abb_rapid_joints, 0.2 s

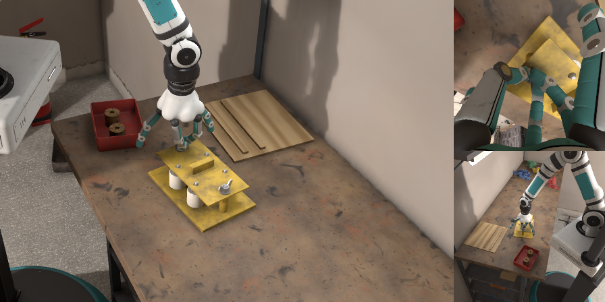R joints -21 29 126 0 25 83, 448 149 85, 0 0 -100, 47 -88 0, 8, tips 0 -10 145, 90 -29 145, 11 -4 139, 9 11 139, -89 -29 145. Torso joints 749. Base. Camera 583 -947 948, -2 78 -62, 100 7 7
MoveAbsJ [-20.7,29.1,125.6,0.0,25.3,82.7], vmax, fine, tool0;
g_MoveTo 7.7;
Set_thumb [0.0,-9.5,145.0];
Set_index [89.6,-29.3,144.8];
Set_middle [10.9,-3.8,139.4];
Set_ring [8.9,11.4,139.3];
Set_little [-88.7,-28.5,145.0];
Set_torso [749.1];
Set_base [0.0,0.0,0.0];

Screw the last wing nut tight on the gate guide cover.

MoveAbsJ [-20.4,29.1,125.5,-0.1,25.4,83.3], vmax, fine, tool0;
g_MoveTo 15.2;
Set_thumb [0.0,19.8,120.2];
Set_index [90.0,-29.4,144.8];
Set_middle [-8.0,-10.7,127.1];
Set_ring [7.3,-10.5,126.5];
Set_little [-89.3,-29.1,144.9];
